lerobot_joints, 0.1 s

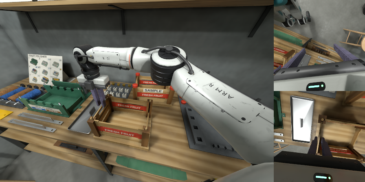R joints 103 -7 -104 45 -69 89 81, 553 33 173, -1 0 -100, -51 -86 0, 19. L joints 148 68 -125 104 114 -104 33, 381 381 297, 0 0 -100, 0 100 0, 128. Torso joints 343. Base. Camera 152 -29 527, 75 -27 -60, -34 -94 0
{"right_j1.pos": 103.0, "right_j2.pos": -6.8, "right_j3.pos": -103.7, "right_j4.pos": 44.9, "right_j5.pos": -69.5, "right_j6.pos": 89.0, "right_j7.pos": 80.7, "right_grip.pos": 15, "left_j1.pos": 148.3, "left_j2.pos": 67.9, "left_j3.pos": -125.5, "left_j4.pos": 104.4, "left_j5.pos": 114.0, "left_j6.pos": -104.3, "left_j7.pos": 32.9, "left_grip.pos": 100, "t1.pos": 343.5, "forward.pos": 0.0, "left.pos": 0.0, "turn_left.pos": 0.0}

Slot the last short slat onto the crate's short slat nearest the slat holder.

{"right_j1.pos": 105.8, "right_j2.pos": -2.4, "right_j3.pos": -102.7, "right_j4.pos": 50.4, "right_j5.pos": -68.9, "right_j6.pos": 90.3, "right_j7.pos": 81.9, "right_grip.pos": 15, "left_j1.pos": 148.3, "left_j2.pos": 67.7, "left_j3.pos": -125.5, "left_j4.pos": 104.4, "left_j5.pos": 114.1, "left_j6.pos": -104.3, "left_j7.pos": 33.0, "left_grip.pos": 100, "t1.pos": 343.4, "forward.pos": 0.0, "left.pos": -0.1, "turn_left.pos": 0.0}
